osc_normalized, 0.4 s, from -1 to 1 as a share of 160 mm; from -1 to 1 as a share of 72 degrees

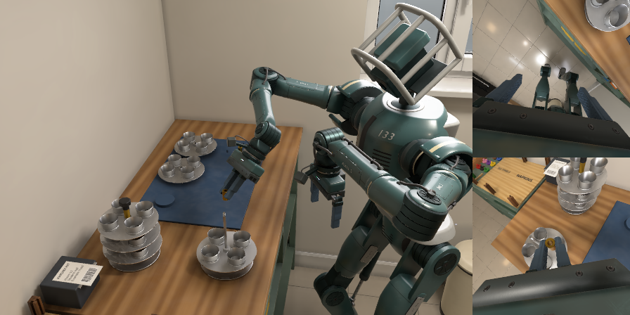R 544 -72 212, 68 16 -71, 24 -97 1, 17. L 329 126 235, 0 0 -100, 0 -100 0, 110. Base. Camera 839 1053 1021, -24 -83 -51, -95 30 -4

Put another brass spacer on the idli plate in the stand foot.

[-0.043, 0.214, 0.021, -0.003, 0.000, 0.007, 1.00, 0.000, 0.000, 0.000, 0.000, 0.000, 0.000, -1.00, 0.000, 0.000, 0.000]
